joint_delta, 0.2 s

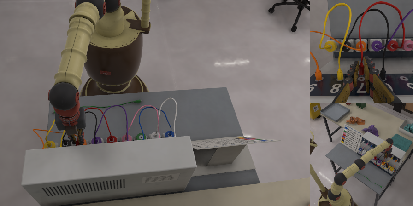R joints -2 29 48 18 0 84 -13, 786 32 943, 0 -1 -100, -27 96 0, 13. Torso joints 89. Base. Camera 1243 291 1904, -57 1 -82, -10 99 8

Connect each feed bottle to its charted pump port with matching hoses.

R499510494497500500502487 B500500500
